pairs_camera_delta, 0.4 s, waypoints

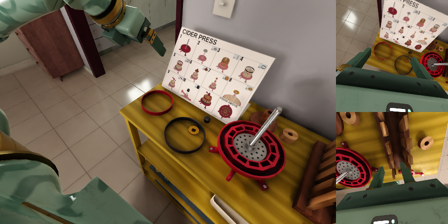R 434 147 363, -1 66 75, 74 51 -44, 44. L -66 -181 424, 36 11 93, 83 42 -37, 110. Base. Camera 1331, 0 -66 -75

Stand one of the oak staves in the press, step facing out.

R: position x=-1 y=+4 z=+5 rotation rx=+0.1 ry=-0.1 rz=-0.1 grip=-18 | L: position x=+0 y=+0 z=+0 | base forward=+0 left=+0 turn_left=+0.0
